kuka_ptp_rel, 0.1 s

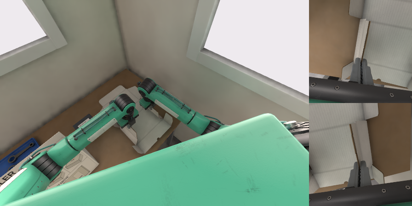R joints 22 15 -37 95 20 -105 10, 538 -143 944, 4 -9 -100, 45 -89 9, 2. L joints 36 14 -67 96 39 -102 94, 460 11 948, -3 8 -100, 45 -89 -9, 2. Torso joints 876. Base. Camera 122 -25 1654, 52 -18 -84, -32 -95 0

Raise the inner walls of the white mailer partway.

R: PTP_REL {A1 0.42, A2 1.46, A3 3.52, A4 -2.56, A5 4.90, A6 1.36, A7 -3.73}
R: GRIP(3.1)
L: PTP_REL {A1 -3.06, A2 5.09, A3 1.43, A4 5.12, A5 -0.78, A6 4.68, A7 -0.77}
L: GRIP(2.9)
